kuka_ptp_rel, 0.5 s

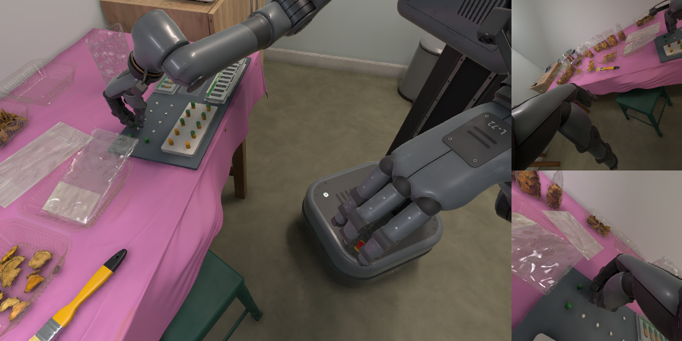R joints 45 17 -32 67 3 -83 70, 721 -183 776, 1 0 -100, 81 -59 1, 2, tips 17 38 124, 24 57 124, 6 55 125, -13 40 64. L joints 10 19 3 144 19 -115 17, 449 274 935, 0 0 -100, -100 0 0, 96, tips 17 13 122, 29 -106 123, 6 -107 125, -18 -107 121. Torso joints 557. Camera 652 367 1206, -24 -58 -78, -93 37 1

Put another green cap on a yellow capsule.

R: PTP_REL {A1 -5.99, A2 -0.93, A3 -2.04, A4 16.12, A5 -3.48, A6 -11.91, A7 2.86}
R: GRIP(0.0)
R: SET_ring({ring_x 0.0, ring_y 0.5, ring_z -1.3})
L: PTP_REL {A1 0.15, A2 0.03, A3 -0.05, A4 -0.08, A5 0.00, A6 -0.08, A7 0.05}
